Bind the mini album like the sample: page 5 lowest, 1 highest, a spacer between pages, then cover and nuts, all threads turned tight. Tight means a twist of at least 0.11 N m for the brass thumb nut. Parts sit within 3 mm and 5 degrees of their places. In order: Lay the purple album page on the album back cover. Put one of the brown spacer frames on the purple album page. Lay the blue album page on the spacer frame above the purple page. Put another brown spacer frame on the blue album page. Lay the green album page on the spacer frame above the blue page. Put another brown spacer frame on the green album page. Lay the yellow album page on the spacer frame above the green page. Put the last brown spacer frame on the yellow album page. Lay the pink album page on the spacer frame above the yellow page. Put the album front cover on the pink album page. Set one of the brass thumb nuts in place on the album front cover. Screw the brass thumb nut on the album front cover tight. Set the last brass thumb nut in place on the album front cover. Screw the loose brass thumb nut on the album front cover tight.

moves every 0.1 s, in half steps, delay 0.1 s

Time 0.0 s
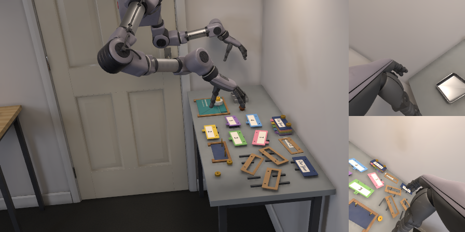C526 R537657587500600500600500505096t515488623i526605624m505606625r484606622l460602603e443588546 L573675778500600500400500495096t515512623i526395624m505394625r484394622l460398603e469632763

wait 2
Lr501511501l500502501
Lr504542494l505524507
Lr505563467l511553495
Lr503549447l512560467
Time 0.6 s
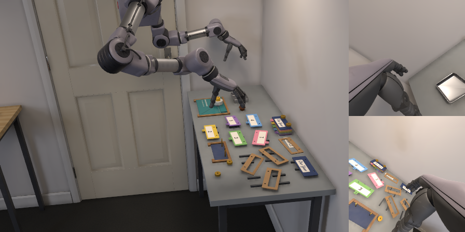C526 R537657587500600500600500505096t515488623i526605624m505606625r484606622l460602603e443588546 L573675778500600500400500495096t515512623i526395624m505394625r487425620l464414609e469632763

Lr501521458l507537454
Lr500503480l501509467
Lr500501493l499498485
Lr500500495l500499494
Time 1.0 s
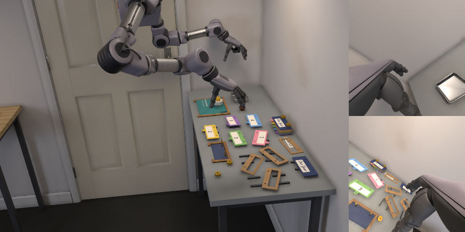C526 R537657587500600500600500505096t515488623i526605624m505606625r484606622l460602603e443588546 L573675778500600500400500495096t515512623i526395624m505394625r489460570l473463564e469632763

R500506500e500506500 L500506500l500500496
R500520500e500520500 L500520500e500520500
R500538500e496542504 L500538500e500536500
R500548500e489564513 L500548500e500544498
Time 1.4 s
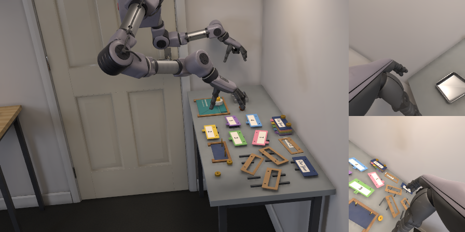C526 R537660587500600500600500505096t515488623i526605624m505606625r484606622l460602603e443590546 L573678778500600500400500495096t515512623i526395624m505394625r489460566l473462559e469634763

R500552502e486572521 L500550500e500544498
R500546502e495556508 L500546500e500546500
R500532500e518512478 L500532500e500540504
Re518492476
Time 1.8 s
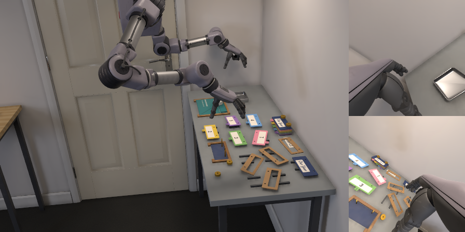C526 R537670587500600500600500505096t515488623i526605624m505606625r484606622l460602603e441603549 L573688778500600500400500495096t515512623i526395624m505394625r489460566l473462559e469643762

hold
hold
hold
hold
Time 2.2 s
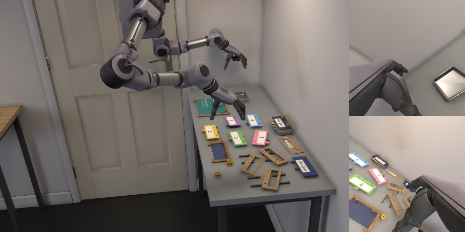C526 R537671587500600500600500505096t515488623i526605624m505606625r484606622l460602603e443602546 L573689778500600500400500495096t515512623i526395624m505394625r489460566l473462559e469646763

B500499499
B499497493
B497491483
B494485471
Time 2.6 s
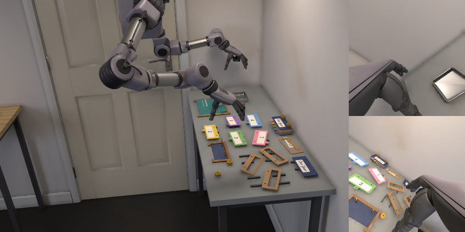C526 R535671585500600500600500504096t515488623i526605624m505606625r484606622l460602603e442602546 L574689776500600500400500496096t515512623i526395624m505394625r489460566l473462559e470646762

B491479459
B489474448
B487469440
B485464432
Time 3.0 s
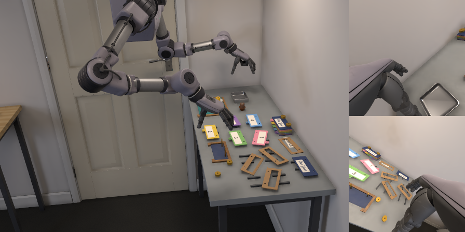C526 R520671567500600500600500491096t515488623i526605624m505606625r484606622l460602603e425602540 L582689752500600500400500509096t515512623i526395624m505394625r489460566l473462559e476646752

B483461425
B481459419
B481458416
B481457415
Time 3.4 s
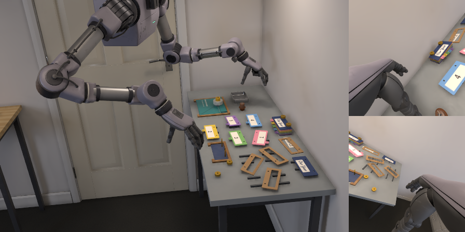C526 R489671540500600500595500470096t515488623i526605624m505606625r484606622l460602603e392602534 L589689707500600500405500530096t515512623i526395624m505394625r489460566l473462559e485646731

B481459418
B482460420
B483462425
B485465432
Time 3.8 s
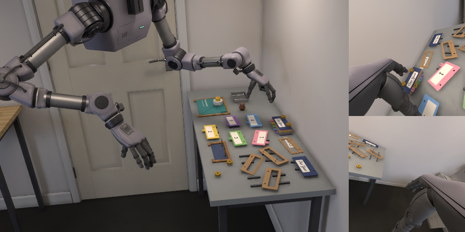C526 R448671519500600500586500449096t515488623i526605624m505606625r484606622l460602603e352602536 L584689657500600501414500551096t515512623i526395624m505394625r489460566l473462559e490646705

B486469439
B489474448
B491478457
B494484468
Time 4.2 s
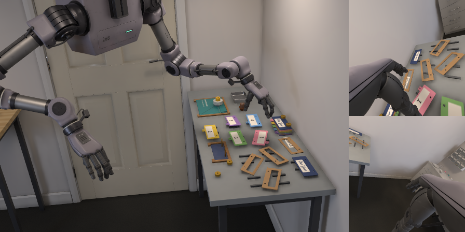C526 R417671510500600500576500435096t515488623i526605624m505606625r484606622l460602603e323602544 L575689624500600501424500565096t515512623i526395624m505394625r489460566l473462559e489646686

B496490480
hold
hold
hold
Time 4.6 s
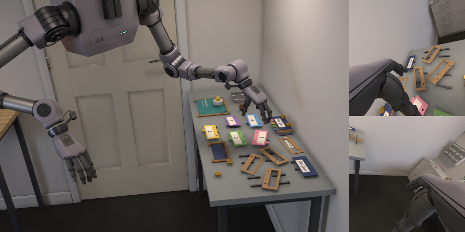C526 R408671508500600500573500431096t515488623i526605624m505606625r484606622l460602603e314602548 L571689615500600500427500569096t515512623i526395624m505394625r489460566l473462559e488646679

hold
hold
L495504516500494500500t500498501i500502501m500502500
L491510535498488500500t500495501i499505501m500506500
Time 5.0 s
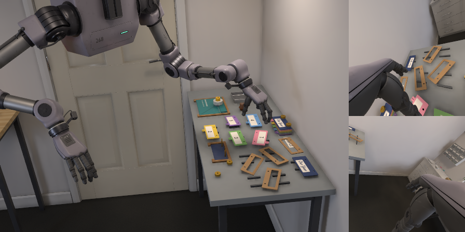C526 R408671508500600500573500431096t515488623i526605624m505606625r484606622l460602603e314602548 L571689615500600500427500568096t515512623i526395624m505394625r489460566l473462559e488646679

L485520561498478500500t500492501i499508501m500509500
L483526580496472500500t500490501i499509500m500510500
L478530594496468500500t500490500i499510500m500510500
L476534600496466500500t500490500i499510500m500510500
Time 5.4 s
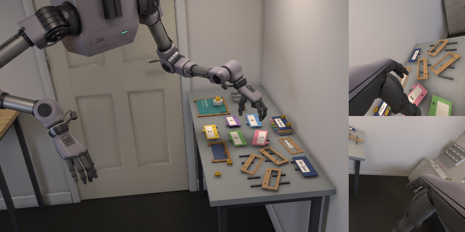C526 R408671508500600500573500431096t515488623i526605624m505606625r484606622l460602603e314602548 L568693628500600498417501556082t515502625i525405626m505404625r489460566l473462559e484644690

L476534600496464500500t500489500i499510500m500511500
L476532598496464500500t500495500i500502500m500503500
L476532600496464500500t501481499i499508500m500509499r500500498l500500498
L474534600496462502500t500499500i500502500m500502500r500499500l500501500
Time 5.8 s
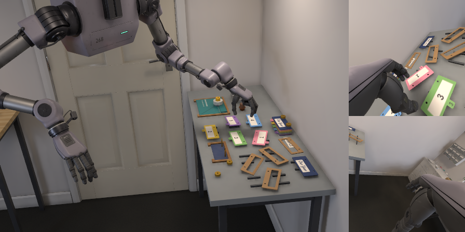C526 R408671508500600500573500431096t515488623i526605624m505606625r484606622l460602603e314602547 L563699649501600495406502533062t515491625i524414626m505414625r489460566l473462559e478637708

L474534602496462502500t500497500m500503500r500500501l500500501
L476532600496464502500t499506500i500499500m500499501r500500501l500500501
L478536596496466502500
L481542586496470502500
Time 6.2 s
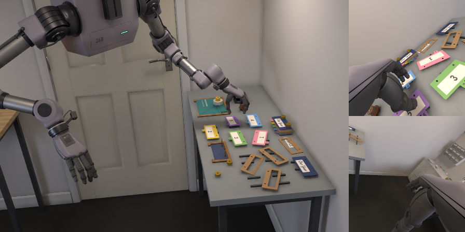C526 R408671508500600500573500431096t515488623i526605624m505606625r484606622l460602603e314602547 L558706669501600493400501508055t515487624i524417626m505418626r489460566l473462560e474628720

L487552559494478500500
L491556533494486500500
L495552512
L498542502498498500500
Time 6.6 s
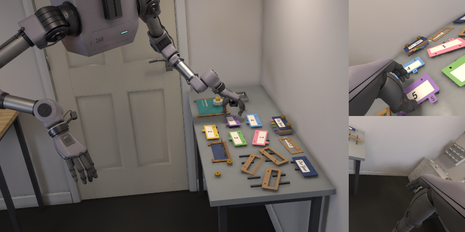C526 R408671508500600500573500431096t515488623i526605624m505606625r484606622l460602603e314602548 L556717680501599489400500494057t515489624i524417626m505417626r489460566l473462559e471627722

L500524500498500500500
L500508500
hold
hold
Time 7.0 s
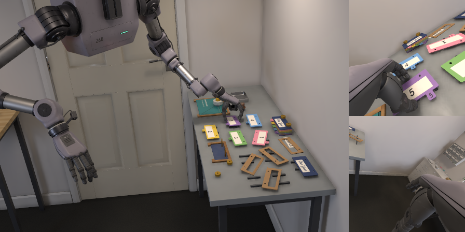C526 R408671508500600500573500431096t515488623i526605624m505606625r484606622l460602603e314602548 L555721680501599488400500494057t515489624i524417626m505417626r489460566l473462559e469631718

L500504498
L502508498502498500500t500498500i500501500m500502500
L502508498t500494500i500505500m500506500
L500504500500500500500t500491500i499508500m500509500
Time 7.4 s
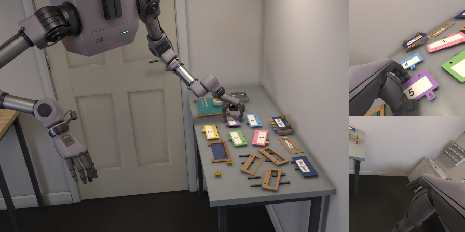C526 R408671508500600500573500431096t515488623i526605624m505606625r484606622l460602603e314602548 L556722680501599489400500493055t515488624i524418626m505419626r489460566l473462559e469631717

Lt500489500i499510500
Li499506500m500501499
Lt500501500i499506500m500499499
Lt501495499i500503499m500505499r500500499
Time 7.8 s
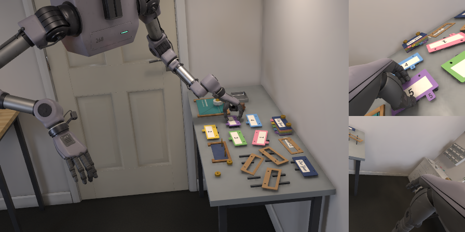C526 R408671508500600500573500431096t515488623i526605624m505606625r484606622l460602603e314602548 L556722680501599488400500494042t515481625i523426626m505423625r489460566l473462559e469632717

Lt501489497i499507498m500508498r500500497l500500498
Lt501483497i499509498m500510498
L498498500r500500497l500500497
L498484500t502483497r500500497
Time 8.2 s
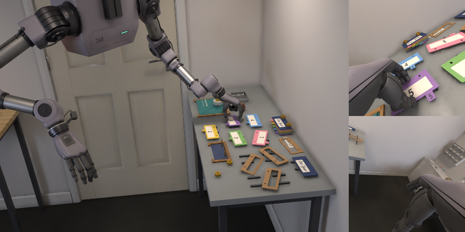C526 R408671508500600500573500431096t515488623i526605624m505606625r484606622l460602603e314602548 L556722680501599488400500494041t514482624i523427625m505424625r489460563l473462558e469632717

L500466500r500500497l500500498
L502442500r500500497l500500498
L502430500
L500438500r500499497l500499498
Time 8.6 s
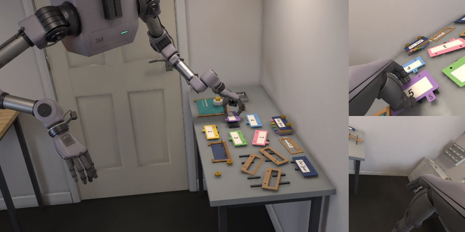C526 R408671508500600500573500431096t515488623i526605624m505606625r484606622l460602603e314602548 L556713680501599489400500493041t514482625i523428626m505425625r489460560l473462555e471627722

L500456500
L498476498r500499498l500499498
hold
Lr500499499l500499498
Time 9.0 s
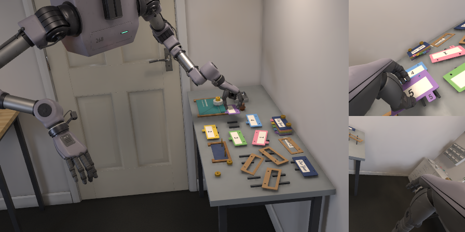C526 R408671508500600500573500431096t515488623i526605624m505606625r484606622l460602603e314602548 L555705680501599489400500494041t514482625i523428626m505425625r488459557l473461553e475618729

hold
hold
hold
L502500502
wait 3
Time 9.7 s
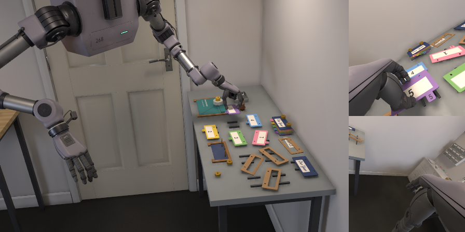C526 R408671508500600500573500431096t515488623i526605624m505606625r484606622l460602603e314602548 L556705680501599488400500494041t514482625i523428626m505425625r488458556l472460551e475618729

B500500499
B500501490
B500501473
B500501454
B500501441
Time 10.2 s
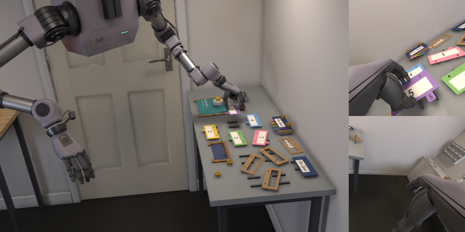C526 R405671509500600500571500429096t515488623i526605624m505606625r484606622l460602603e312602551 L557706676501599488400500497041t514482625i523428626m505425625r488458556l472460551e478618728

B500501435
B500502440
B500501450
B500501467
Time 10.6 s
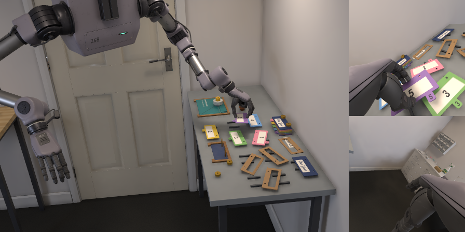C526 R385671513500600500558500418096t515488623i526605624m505606625r484606622l460602603e300602570 L564706651499599489401500514041t514482625i523428626m505425625r488458556l472460551e495618716

hold
hold
hold
hold
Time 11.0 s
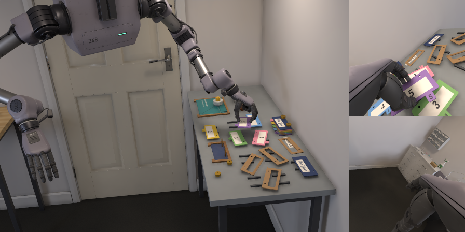C526 R378671515500600500553500415096t515488623i526605624m505606625r484606622l460602603e297602577 L565705643498599489402500519041t514482625i523428626m505425625r488458556l472460551e500618711

hold
L493500487502498500500
L484500471504494500500
L471500446506488500500
